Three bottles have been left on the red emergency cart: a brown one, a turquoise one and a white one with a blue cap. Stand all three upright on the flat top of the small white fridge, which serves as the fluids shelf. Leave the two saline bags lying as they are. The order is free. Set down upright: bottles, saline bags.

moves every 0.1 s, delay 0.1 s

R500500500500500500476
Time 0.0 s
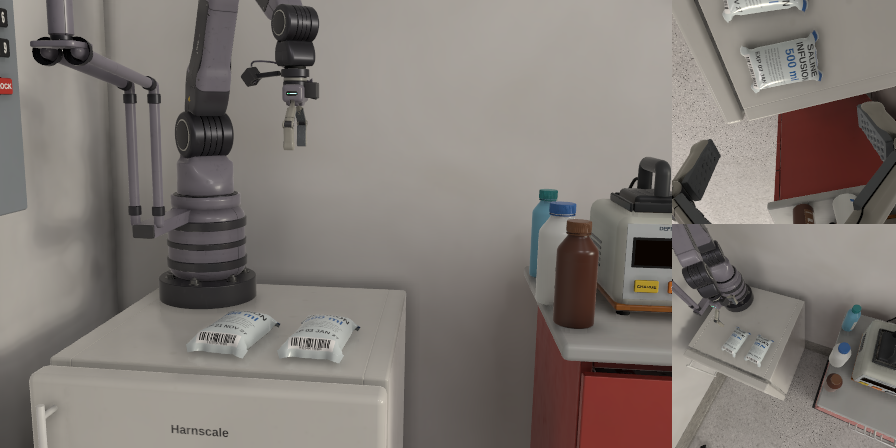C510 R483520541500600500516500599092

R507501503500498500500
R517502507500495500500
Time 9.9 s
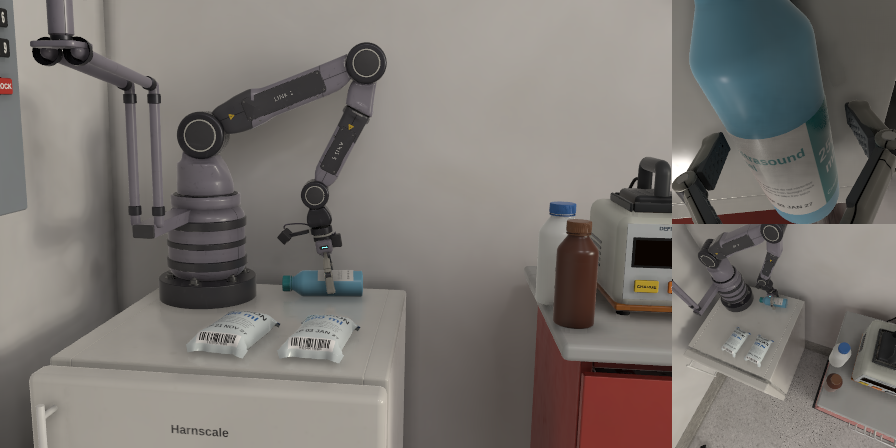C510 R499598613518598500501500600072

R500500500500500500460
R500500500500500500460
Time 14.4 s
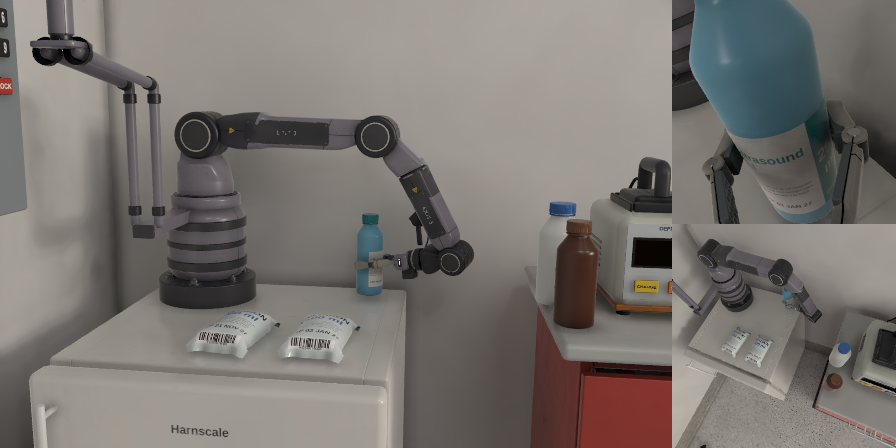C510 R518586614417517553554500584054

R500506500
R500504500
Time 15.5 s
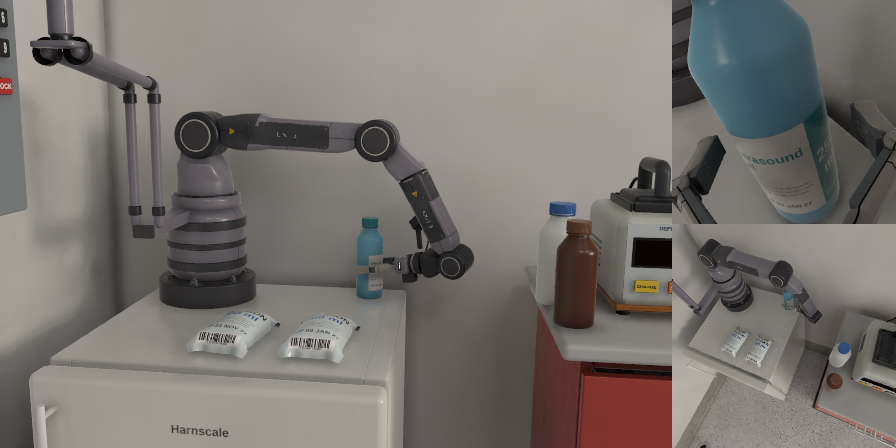C510 R518587614417517553554500584092

hold
R508493495500502499500
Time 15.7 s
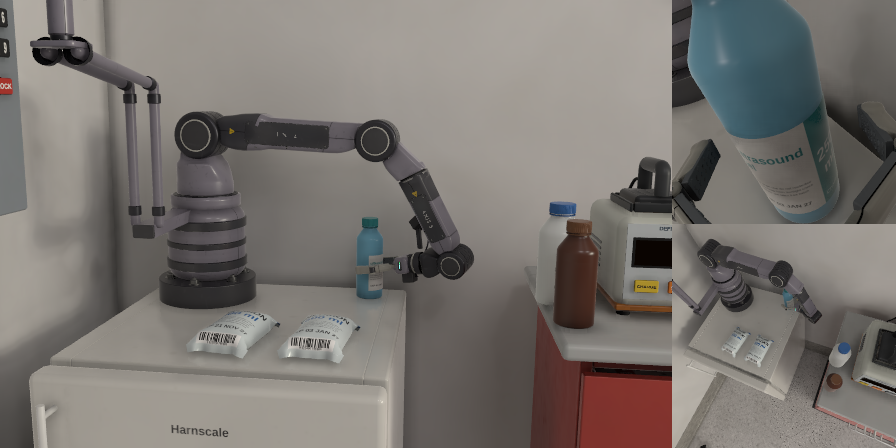C510 R518587614417517553554500584092

R517485489499503498500
R525478484497503495500
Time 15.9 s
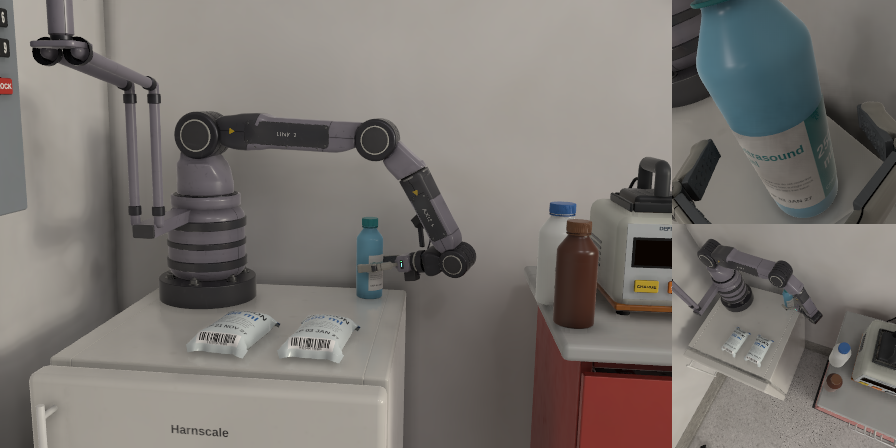C510 R521584611418519554555500583092

R528475481494502490500
R527476479491501487500
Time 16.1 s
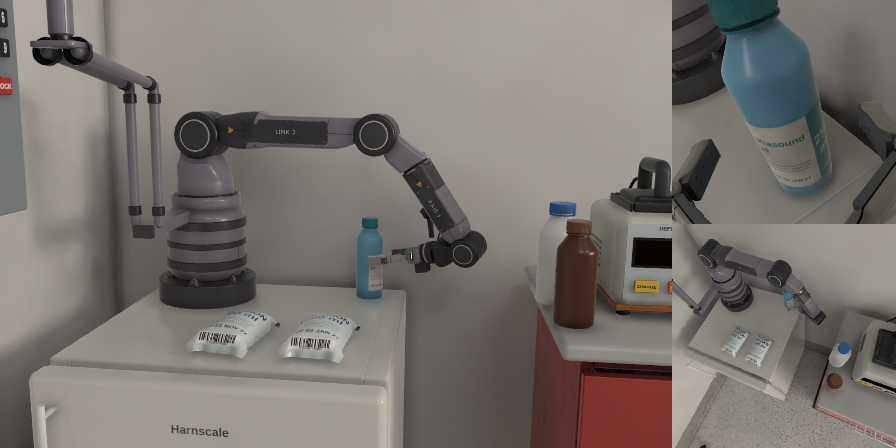C510 R527579607421526555557500582092

R524479480490500485500
R521481481489499484500
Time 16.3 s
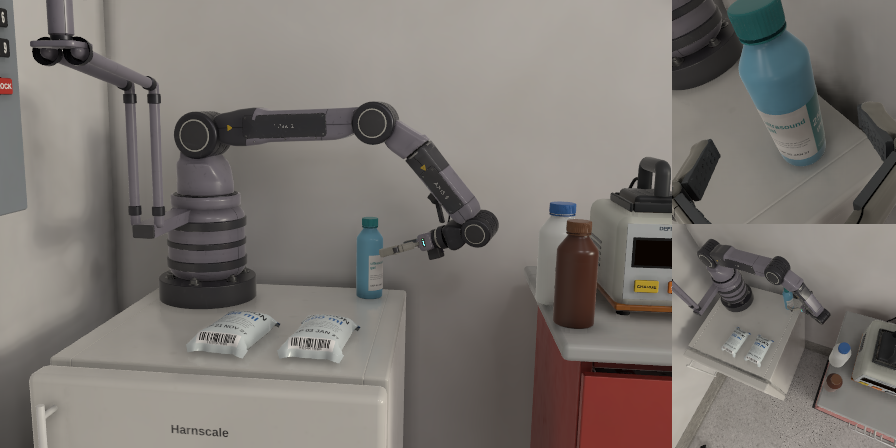C510 R532574603424538553557500582092

R520482480489499484476
R520482478489499484500
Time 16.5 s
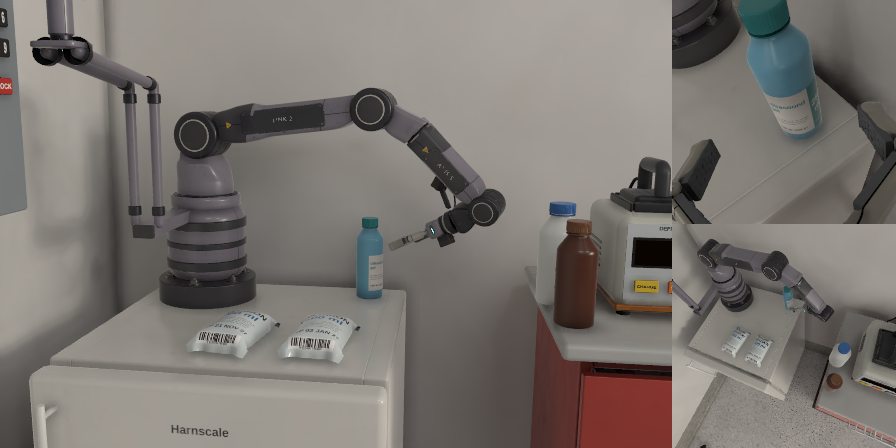C510 R537570599429551548556500583091

R520482477490499484500
R520482478490499484500
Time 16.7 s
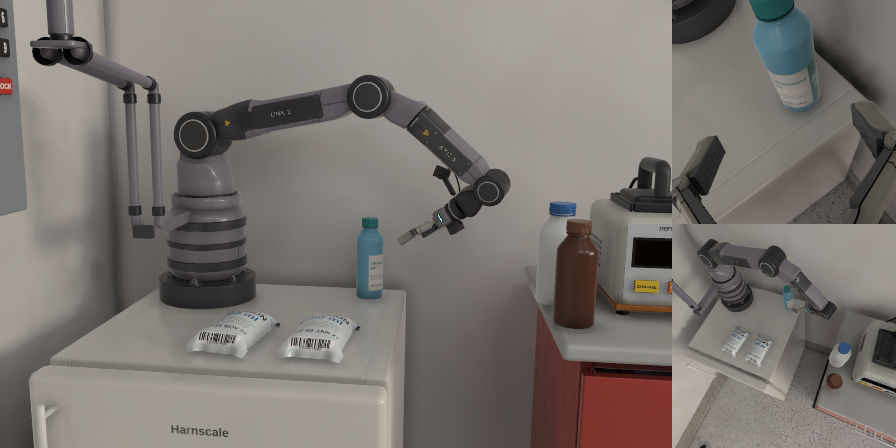C510 R541567594436563544556500583079

R519482479489499485500
R519482479489499485500
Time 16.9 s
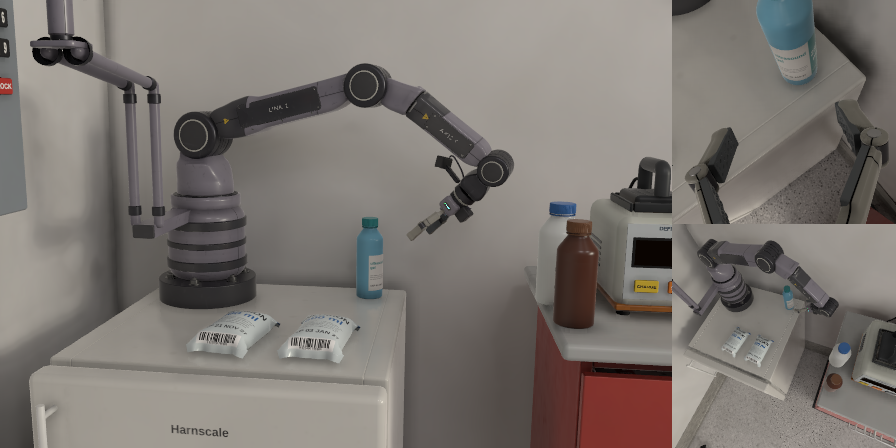C510 R545563589443573538555500583068

R519483478490498484500
R519484478490498484500
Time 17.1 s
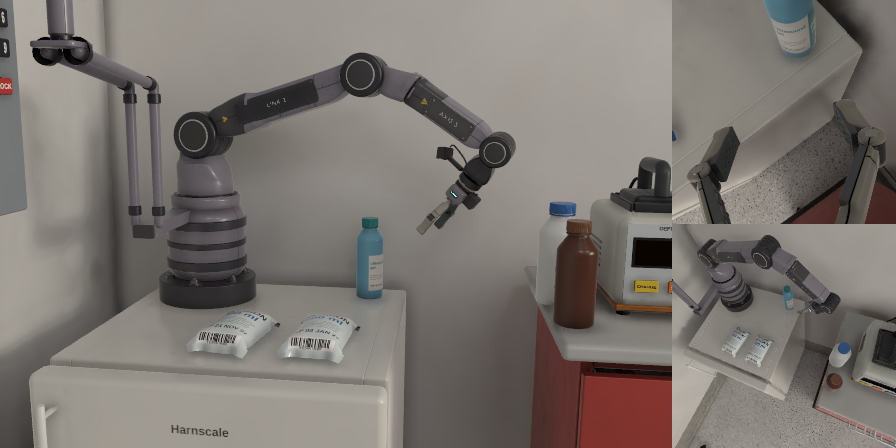C510 R549559585451582531554500584068

R519484478490498484500
R520483478490498484500
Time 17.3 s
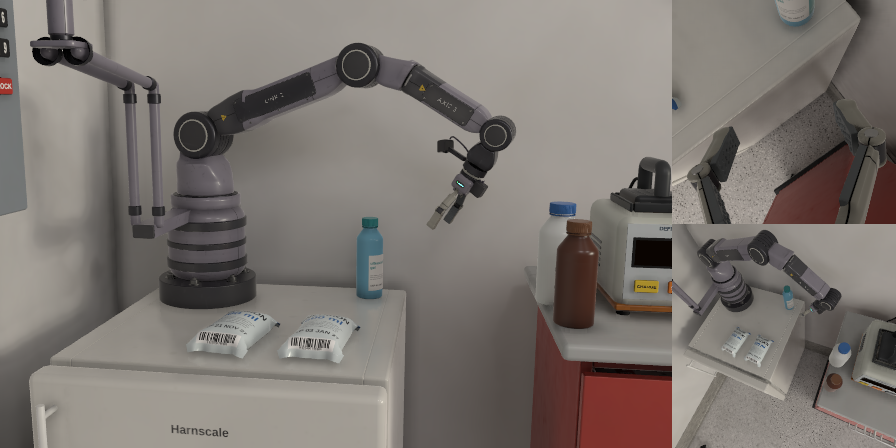C510 R553556580461589524553500585068

R520483478490498483500
R520484478490498483500
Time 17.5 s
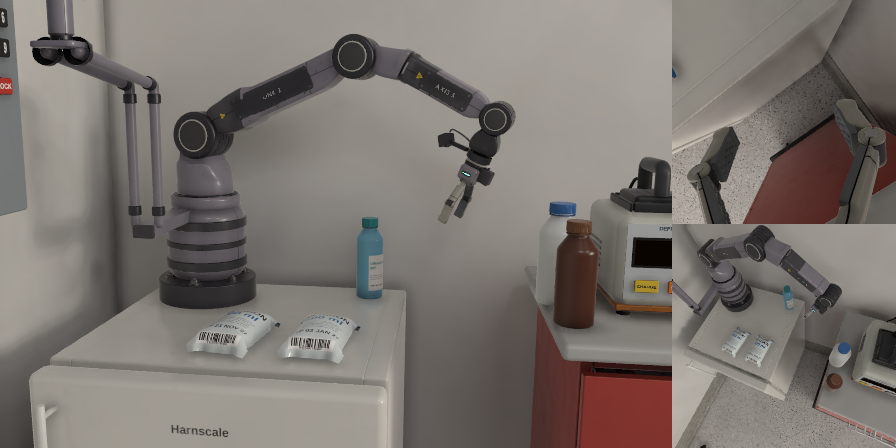C510 R557552575472594517552500585068

R520484478490497484500
R520484478491497484500
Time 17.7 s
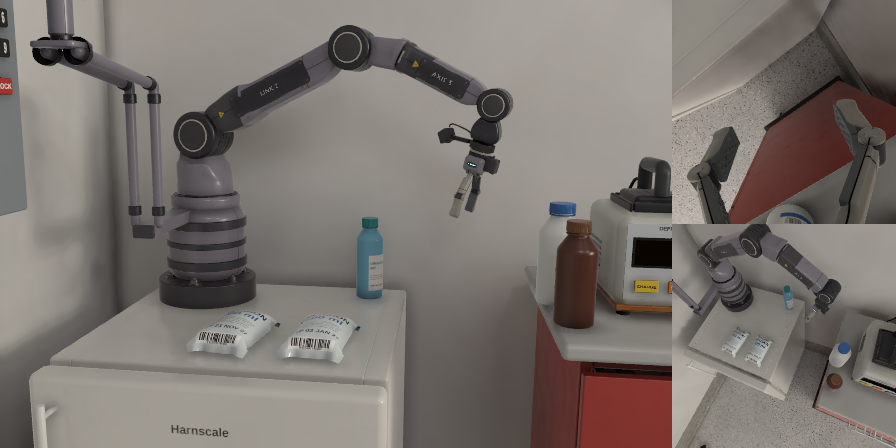C510 R561549571483598510550500586068

R521484477491498483500
R521485476491498483500
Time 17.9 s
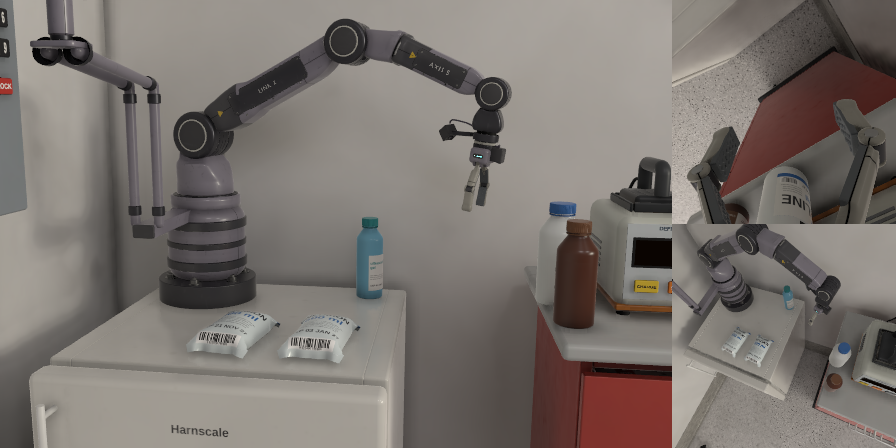C510 R566545566495600503549500587068

R521485477491497483500
R521485477491497483500
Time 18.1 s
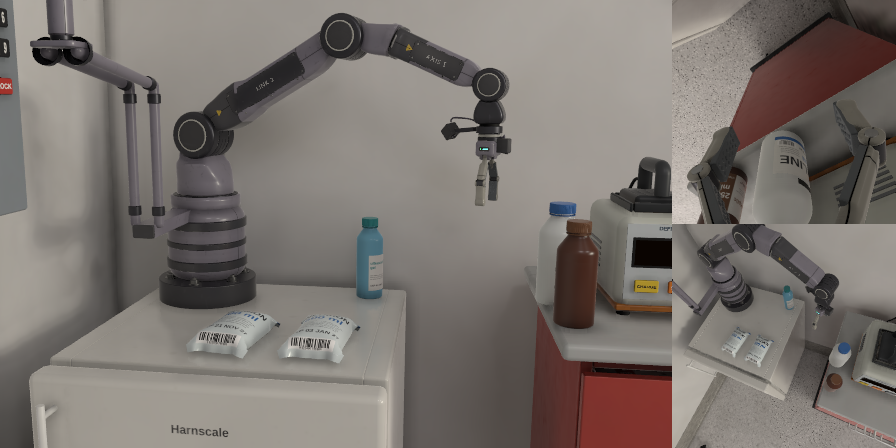C510 R570542561507600497547500588068

R521484476491497483500
R521485476492497484500
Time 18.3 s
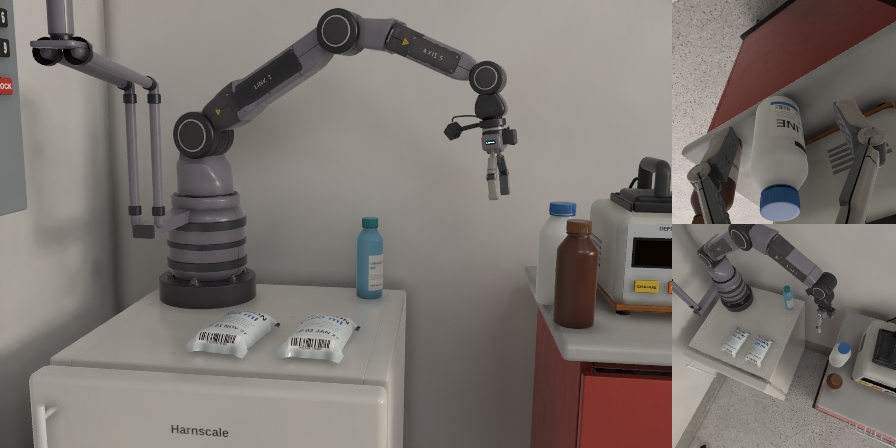C510 R575539556519598490545500589068

R522485476492497484500
R522485475493498485500
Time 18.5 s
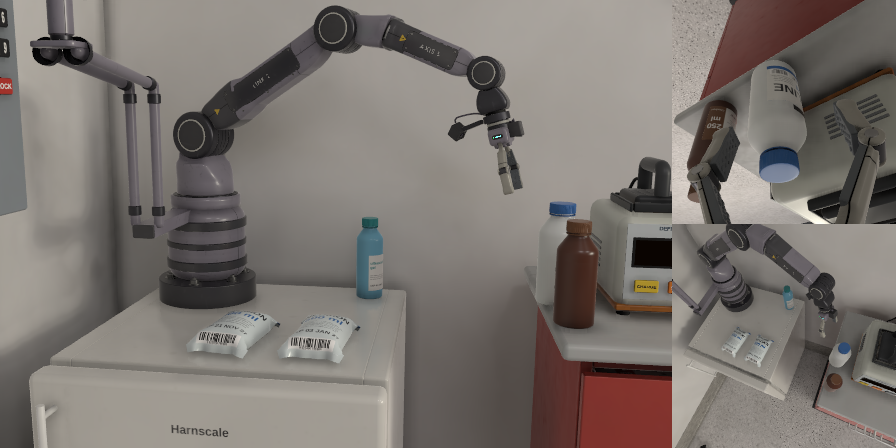C510 R579536551531594485543500590068

R522485475494499488500
R519487480496500492500
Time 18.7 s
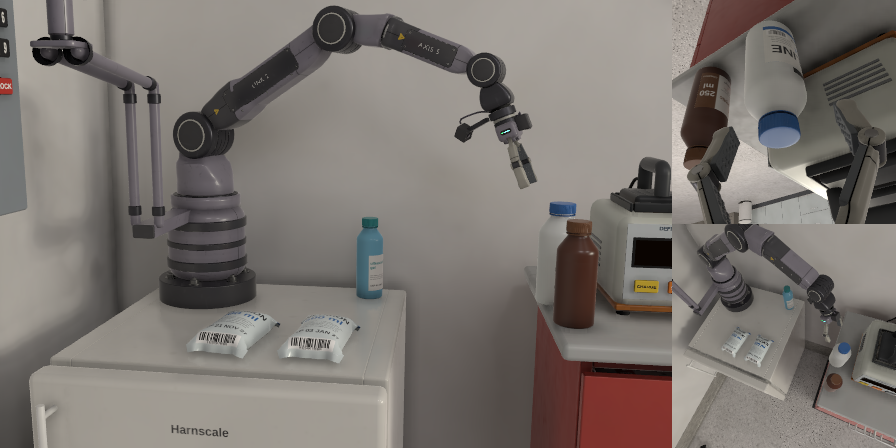C510 R584532545539590482542500591068

R514490484
R507495491
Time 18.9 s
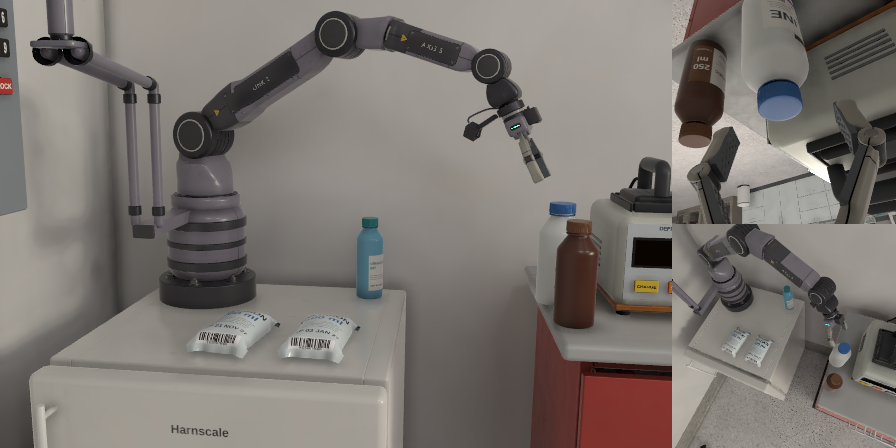C510 R587530542542588480543500591068

R503499497500500499500
hold
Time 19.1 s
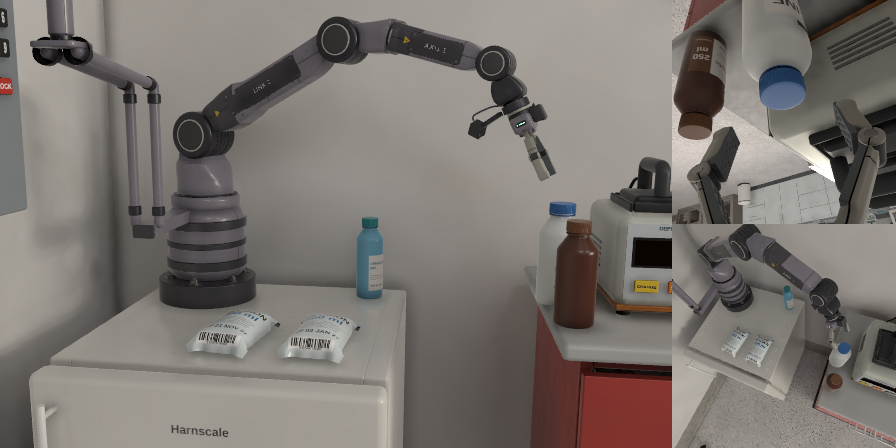C510 R588530541542588480543500591068

hold
R506509497
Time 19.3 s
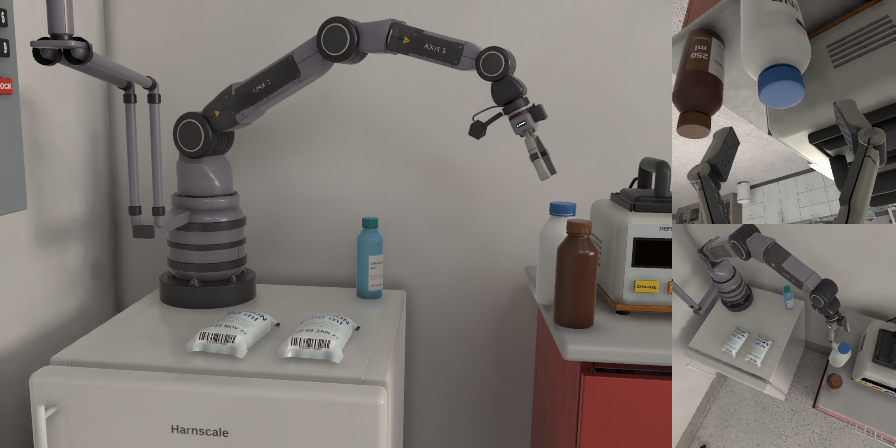C510 R588530541543588480543500591068

R511518494
R513525493
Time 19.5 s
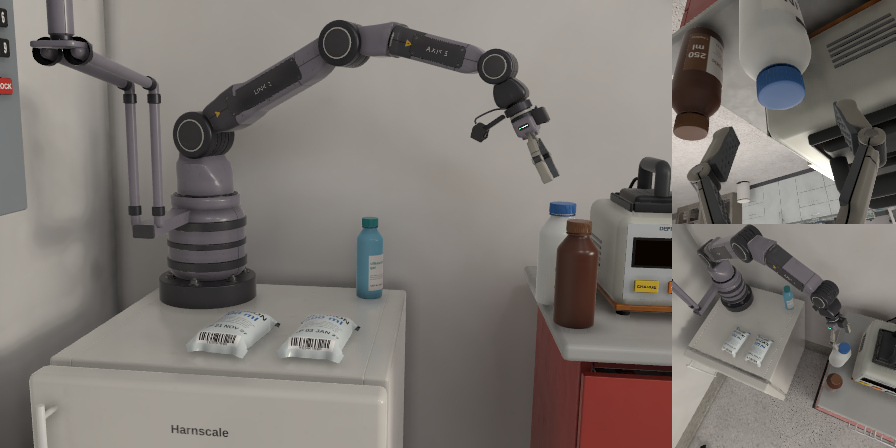C510 R590533540543588480543500591068

R512525494
R508522496
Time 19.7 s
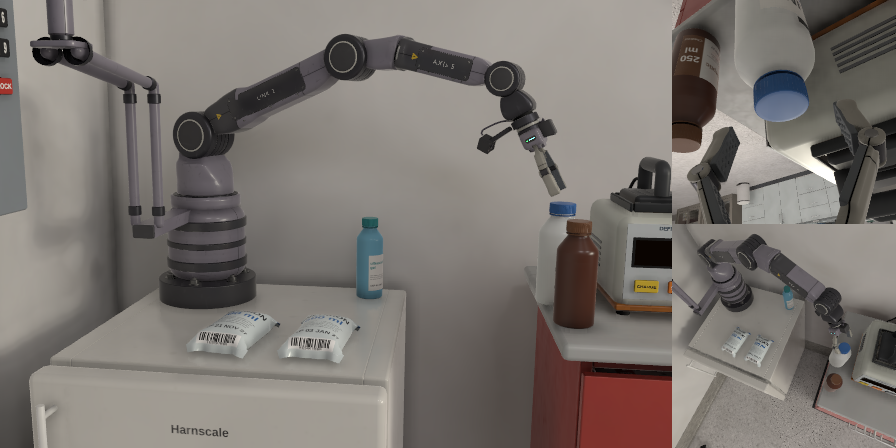C510 R593538538543588480543500591068

R504516498500500500460
R502510499500500500460
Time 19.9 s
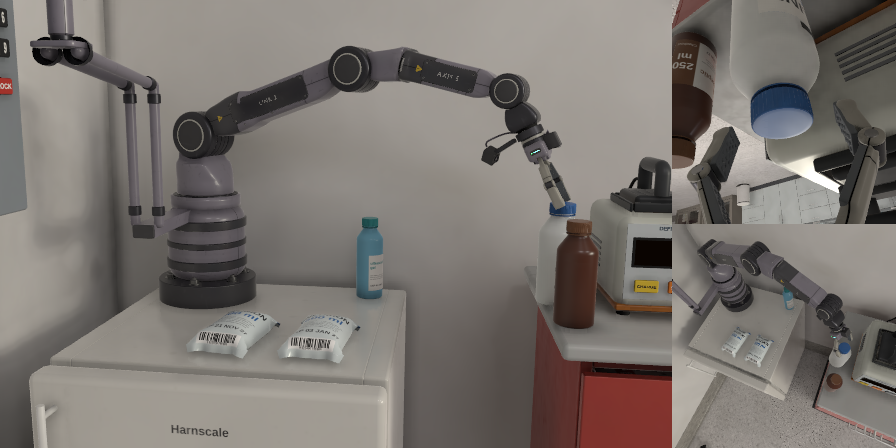C510 R593542538543588480543500591067

R502505499500500500460
R501501499500500500460
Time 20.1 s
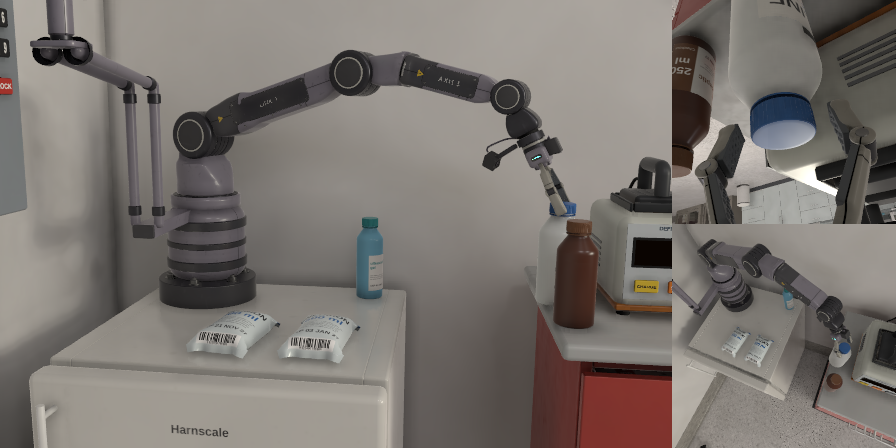C510 R594543538543588480543500591053

R500500500500500500460
R500499500500500500460
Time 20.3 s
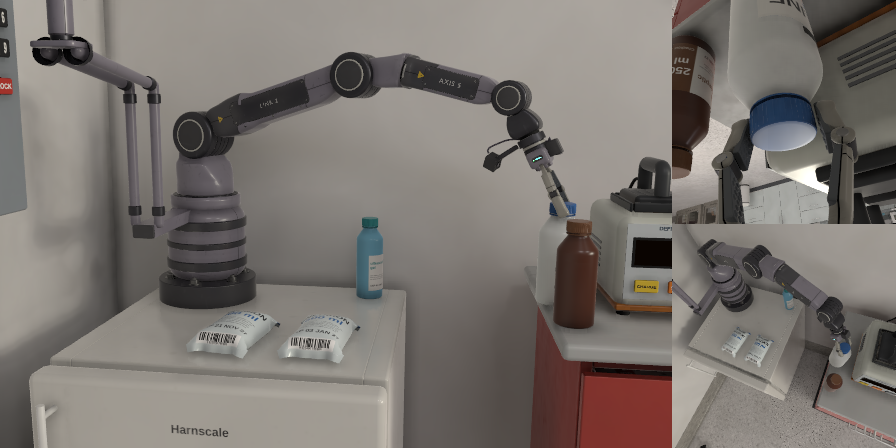C510 R594543537543588480543500591041

R500500500500500500490
R500500500500500500490
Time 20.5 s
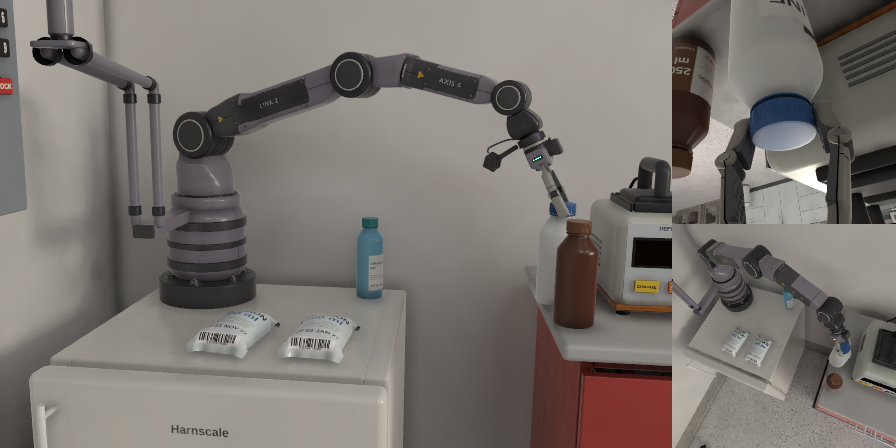C510 R594543537543588480543500591041

R500500500500500500490
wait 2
R499489501
